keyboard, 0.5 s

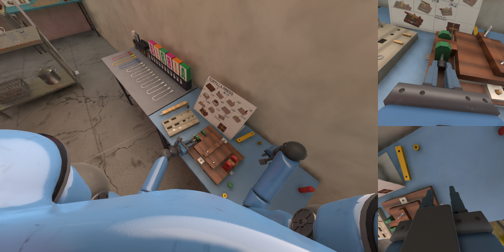R 432 675 221, 15 97 19, 50 9 -86, 42. L 17 810 380, 70 43 57, 64 0 -77, 20. Base. Camera 870, 0 84 54, 100 0 0

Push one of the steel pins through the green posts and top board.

L> d9 r1 w8 x20
